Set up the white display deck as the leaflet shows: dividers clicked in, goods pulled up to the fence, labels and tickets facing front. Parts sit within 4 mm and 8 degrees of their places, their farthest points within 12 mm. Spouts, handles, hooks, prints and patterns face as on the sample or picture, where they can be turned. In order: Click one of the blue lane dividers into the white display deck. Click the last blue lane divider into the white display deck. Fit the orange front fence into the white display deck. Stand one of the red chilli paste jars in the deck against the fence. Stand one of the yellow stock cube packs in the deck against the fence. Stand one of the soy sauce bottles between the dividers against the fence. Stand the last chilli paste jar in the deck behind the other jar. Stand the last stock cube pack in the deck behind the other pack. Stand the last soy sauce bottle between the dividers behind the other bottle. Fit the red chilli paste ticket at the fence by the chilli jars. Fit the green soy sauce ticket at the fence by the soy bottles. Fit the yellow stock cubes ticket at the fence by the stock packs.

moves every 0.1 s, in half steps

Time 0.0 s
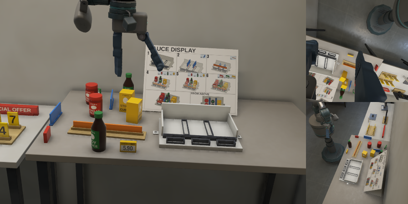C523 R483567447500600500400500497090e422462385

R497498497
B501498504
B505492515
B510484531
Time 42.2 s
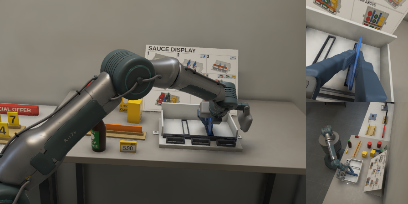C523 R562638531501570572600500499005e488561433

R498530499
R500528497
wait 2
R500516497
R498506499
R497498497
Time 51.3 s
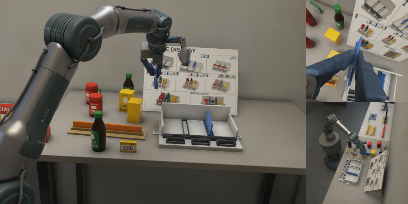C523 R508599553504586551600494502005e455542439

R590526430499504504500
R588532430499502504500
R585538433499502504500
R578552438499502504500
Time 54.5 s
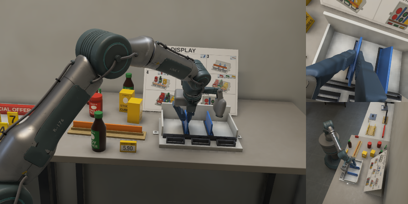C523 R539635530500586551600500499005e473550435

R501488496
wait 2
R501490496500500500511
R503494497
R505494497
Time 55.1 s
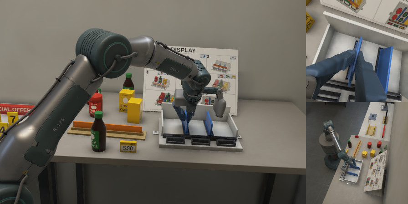C523 R539635530501586551600500499010e473549435

R507496495
hold
R501498498
hold
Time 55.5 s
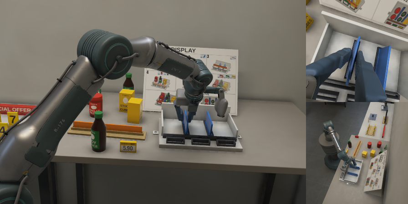C523 R540635530500586551600500499017e474550435

hold
hold
hold
R500476497
R498454496498500499500
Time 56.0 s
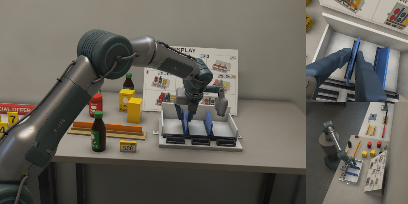C523 R540633530500586551600500499017e474550435

R491436495494498495500
R482438493488494493500
R470456493479486488500
R459480489473480485500
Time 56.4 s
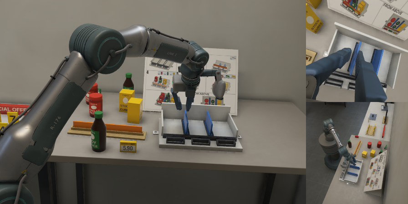C523 R536623529503591542600494506017e469547435

R452498489472478484500
R449500486472476484500
R445500485473472485500
R442502485473470488513
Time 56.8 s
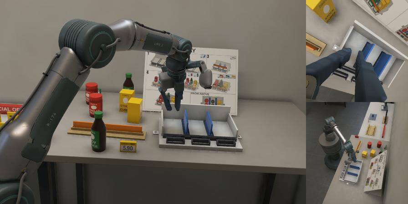C523 R526624527508597525596486525017e463545438

R439502485476468491500
R435502487478466492500
R432502488481464495500
R432502488484464494500
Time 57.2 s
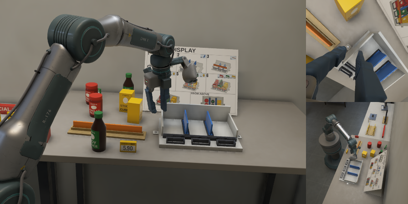C523 R515625525509599513588486546030e457542439

R431502486487462494500
R428502486490462494500
R427504488490462494500
R431504489491462492500
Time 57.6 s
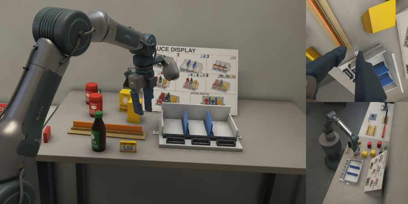C523 R501626523511599508572487569030e449538437

R432502490492462488500
R434504489492464485500
R435502490491466482500
R439504488490466481500
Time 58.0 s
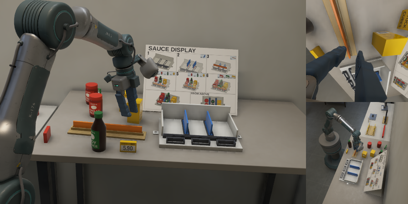C523 R486627521521598505548485587030e440534434

R444504489488468477500
R448504490488472474500
R451504493486474473500
R455502491485476472500
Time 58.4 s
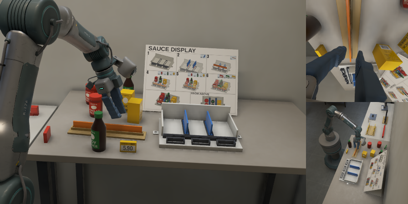C523 R476629520538593502526487596030e432532433

R459502489483480470500
R462502492483482470500
R467504493483484470500
R472506492483486473500
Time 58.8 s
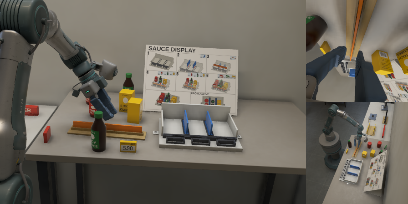C523 R468630518556583498512494599030e426533435

R480508493487490478500
R485508496492494485500
R491504495495498493500
hold
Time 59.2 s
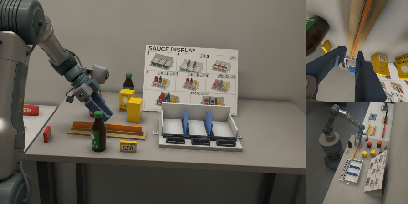C523 R466631518563577496508499600030e423534438

R500498497500500500500
hold
hold
R501510496
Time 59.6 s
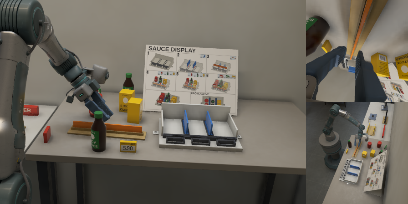C523 R466631518564577496508499600030e423534438

R504524495
R508534494
R508532491500500500489
R506524487
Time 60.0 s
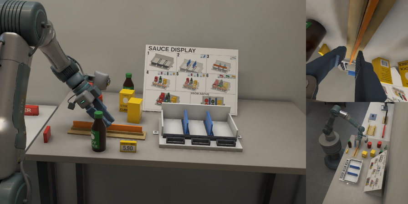C523 R467638517564577495508499600030e423536440

R503514487
hold
R500500494
hold
